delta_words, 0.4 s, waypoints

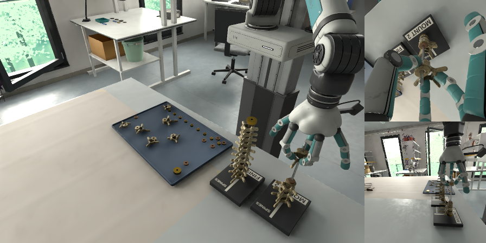R 289 412 427, 0 100 0, -69 0 -72, 32, tips 0 -23 146, 89 -29 145, 13 20 146, -15 20 146, -89 -29 145. Base. Camera 626, -1 59 81, 100 2 0

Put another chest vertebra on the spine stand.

R down 50 tipaway 0 close 15t500510495i500500500m494492495r506491495l500500500 B500500500
